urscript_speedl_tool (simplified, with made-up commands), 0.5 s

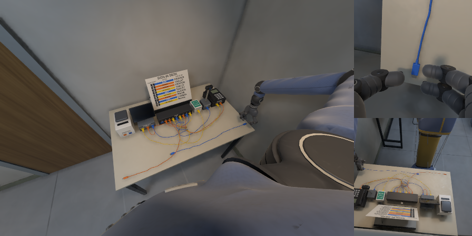R 635 882 639, 10 99 -11, -46 14 88, 26, tips 0 -25 159, 15 24 160, -15 24 160. Base. Camera 938, 0 79 61, 100 1 0

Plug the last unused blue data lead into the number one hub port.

speedl(in_tool([0.005, 0.008, 0.087, -0.01, 0.00, 0.02]), a=5)
rq_move(211)
set_thumb([0.000, 0.000, 0.000])
set_index([0.000, 0.000, 0.000])
set_middle([0.000, 0.000, 0.000])
set_base([0.000, 0.000, 0.000])
